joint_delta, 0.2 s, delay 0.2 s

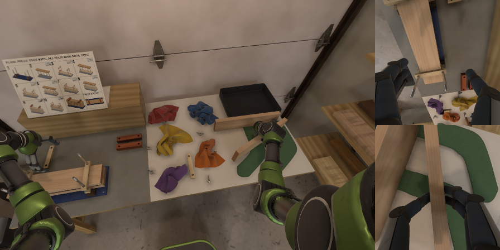R joints 32 19 65 29 -45 102, 610 -539 102, 17 -38 -91, -92 -40 0, 17, tips 0 -17 144, 12 17 146, -12 17 146. L joints 36 28 79 34 -82 131, 599 515 252, 2 -5 -100, 96 -28 3, 113, tips 0 66 145, 12 -64 147, -12 -64 147. Torso joints 779. Base. Camera 111 -15 977, 60 -11 -79, -18 -98 0

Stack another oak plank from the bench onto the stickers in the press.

R494484719453330586485t500531483i500475488m500474488 L494456538686443488501t500500500i500500500m500500500 B500500500
